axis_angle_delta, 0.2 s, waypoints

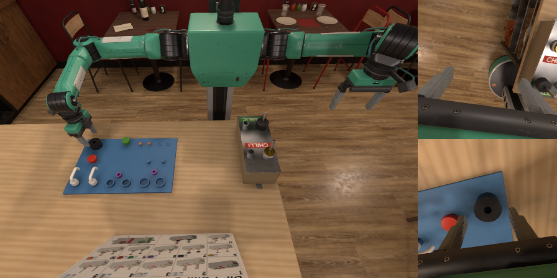R 444 -606 76, 0 0 -100, -100 3 0, 70. L 501 399 317, 0 0 -100, 0 -100 0, 110. Base. Camera 987 -64 758, -62 -1 -79, -1 100 -1

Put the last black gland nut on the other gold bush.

right position: 0.0 0.0 -1.9; rotation: -0.25 -0.48 -0.84 0.4
left position: 0.0 0.1 0.0; rotation: -0.56 -0.80 0.21 0.1
base: 0.0 0.0 0.0
